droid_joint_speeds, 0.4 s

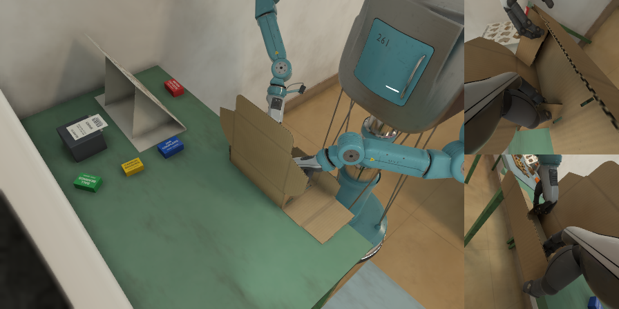R joints 73 47 -122 109 -9 -29 79, 406 -144 46, 19 4 -98, 65 74 16, 64, tips 15 8 124, 21 85 125, 4 88 126. L joints 24 19 -47 92 19 -49 -26, 483 65 38, 42 18 -89, -42 91 -2, 0, tips 15 -39 124, 21 -50 125, 4 -52 124. Torso joints 411. Base. Camera 961 472 849, -37 -56 -74, -85 53 2

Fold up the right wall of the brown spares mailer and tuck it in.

[-0.02, 0.08, 0.07, -0.27, -0.48, 0.69, -0.31, 0.36, 0.000, 0.000, 0.000, 0.000, 0.000, 0.000, 0.000, -0.005, -0.002, 0.00, 0.00, 0.00, 0.00, 0.00, 0.00, 0.00, 1.00, 0.000, 0.000, 0.000, 0.000, 0.000, 0.000, 0.000, 0.000, 0.000, 0.000, 0.000, 0.000, 0.000]
